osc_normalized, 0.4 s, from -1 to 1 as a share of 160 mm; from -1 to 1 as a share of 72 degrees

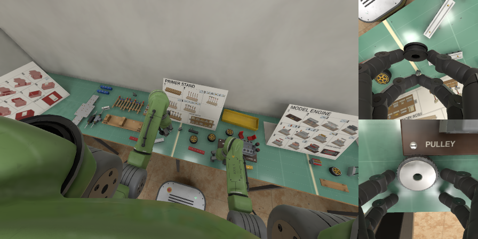R 368 -174 17, 1 0 -100, 1 -100 0, 57, tips 18 -37 147, 18 36 147, -18 37 146, -18 -37 146. L 402 187 192, 0 1 -100, 51 86 1, 26, tips 18 17 147, 18 -25 146, -18 -6 143, -18 6 144. Base. Camera 98 18 852, 50 13 -85, 26 -97 0

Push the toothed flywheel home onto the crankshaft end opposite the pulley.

[0.002, 0.000, -0.002, 0.000, 0.000, 0.000, 0.48, 0.000, 0.051, -0.002, 0.000, -0.048, -0.002, 0.000, -0.096, -0.004, 0.000, 0.096, -0.002, 0.000, 0.000, 0.000, 0.000, 0.000, 0.000, 0.83, 0.000, 0.000, 0.000, 0.000, 0.000, 0.000, 0.000, 0.000, 0.000, 0.000, 0.000, 0.000, 0.000, 0.000, 0.000]
